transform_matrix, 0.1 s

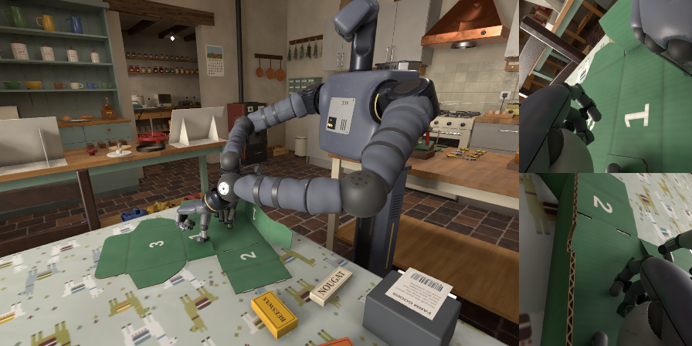R 494 -38 -1, 1 1 -100, 42 91 2, 27, tips 16 18 107, 16 76 108, 6 44 74, -10 40 66, -22 39 60. L 638 25 25, 33 1 -95, -52 84 -17, 33, tips 16 -13 109, 15 -81 110, 6 -43 74, -10 -40 66, -22 -39 59. Base. Camera 699 728 433, -35 -88 -30, -93 38 -1
right matrix: -0.906 0.424 0.014 0.494 0.424 0.906 0.014 -0.038 -0.007 0.018 -1.000 -0.001; gripper: 0.027; thumb: 0.016 0.018 0.107; index: 0.016 0.076 0.108; middle: 0.006 0.044 0.074; ring: -0.010 0.040 0.066; little: -0.022 0.039 0.060
left matrix: -0.789 -0.521 0.325 0.638 -0.548 0.836 0.010 0.025 -0.277 -0.170 -0.946 0.025; gripper: 0.033; thumb: 0.016 -0.013 0.109; index: 0.015 -0.081 0.110; middle: 0.006 -0.043 0.074; ring: -0.010 -0.040 0.066; little: -0.022 -0.039 0.059
base: 0.000 0.000 0.000

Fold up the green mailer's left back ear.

right matrix: -0.905 0.425 -0.004 0.492 0.425 0.905 -0.002 -0.041 0.003 -0.004 -1.000 -0.023; gripper: 0.032; thumb: 0.018 0.017 0.110; index: 0.014 0.084 0.112; middle: 0.006 0.044 0.075; ring: -0.010 0.040 0.067; little: -0.021 0.039 0.060
left matrix: -0.790 -0.521 0.322 0.640 -0.548 0.836 0.008 0.045 -0.273 -0.171 -0.947 0.048; gripper: 0.035; thumb: 0.016 -0.013 0.110; middle: 0.006 -0.044 0.074; ring: -0.011 -0.040 0.066; little: -0.021 -0.039 0.059
